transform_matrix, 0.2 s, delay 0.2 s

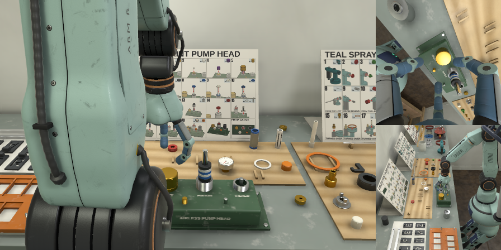R 296 -28 141, 1 -1 -100, 52 -85 2, 66, tips 0 -41 144, 36 20 143, -35 20 143. Base. Camera -276 -92 501, 89 2 -45, 2 -100 0
matrix: 0.853 0.521 0.009 0.296 0.521 -0.853 -0.013 -0.028 0.001 0.016 -1.000 0.141; gripper: 0.066; thumb: 0.000 -0.041 0.144; index: 0.036 0.020 0.143; middle: -0.035 0.020 0.143
base: 0.000 0.000 0.000

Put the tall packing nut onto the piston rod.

matrix: 0.388 0.922 0.008 0.285 0.922 -0.388 0.005 0.049 0.007 0.005 -1.000 0.120; gripper: 0.067; thumb: 0.000 -0.042 0.144; middle: -0.036 0.021 0.143
